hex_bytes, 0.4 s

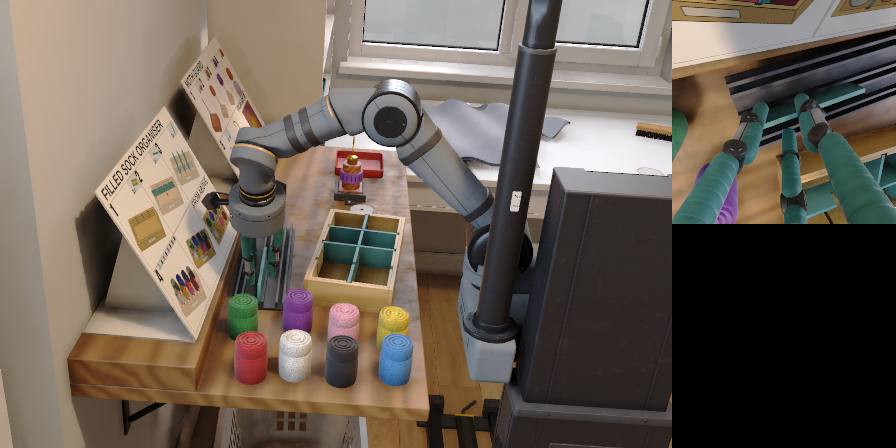R -106 777 1344, 0 95 31, -50 -27 82, 36. Base. Camera 839, 2 45 89, 100 -6 0

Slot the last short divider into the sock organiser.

8187D8898800800800F2B800800800
